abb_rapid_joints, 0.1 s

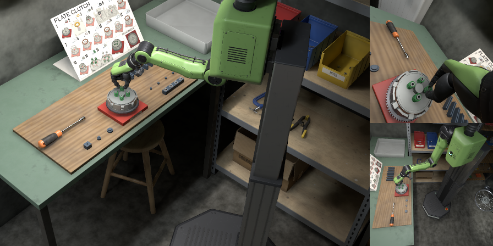R joints 6 6 95 -64 -2, 526 -213 972, 0 -12 -99, 100 2 0, 4, tips 15 33 124, 16 60 125, 6 45 65, -10 42 58. Torso joints 929. Base. Camera -66 1321 2317, 15 -71 -69, -97 -24 4
MoveAbsJ [6.5,5.9,95.1,-64.3,-2.1], vmax, fine, tool0;
g_MoveTo 4.0;
Set_thumb [15.2,33.4,123.9];
Set_index [15.9,59.8,125.5];
Set_middle [6.5,45.0,65.1];
Set_ring [-10.0,42.1,57.5];
Set_torso [929.3];
Set_base [0.0,0.0,0.0];

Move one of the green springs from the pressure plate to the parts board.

MoveAbsJ [6.6,6.0,96.7,-66.1,-2.1], vmax, fine, tool0;
g_MoveTo 0.0;
Set_thumb [16.2,40.4,121.9];
Set_index [16.8,53.3,123.2];
Set_middle [6.5,44.9,64.9];
Set_ring [-10.0,41.3,57.9];
